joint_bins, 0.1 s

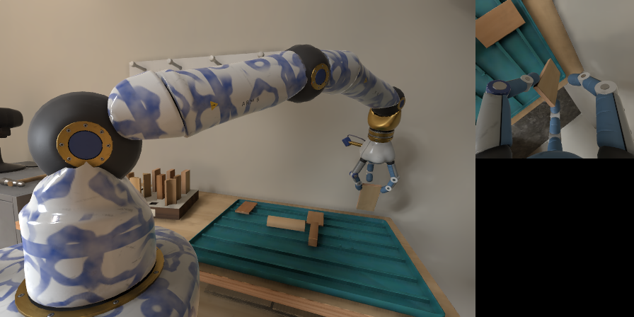R joints 43 65 14 37 0 63 23, 653 -398 143, 35 0 -94, 46 -87 17, 53, tips 0 -36 146, 28 16 146, -30 19 147. Torso joints 588. Base. Camera -142 -261 314, 93 34 -15, 35 -94 3

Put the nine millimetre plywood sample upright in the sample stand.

128 128 128 128 128 128 128 69 128 129 128 127 127 128 128 127 128 128 128 128 128
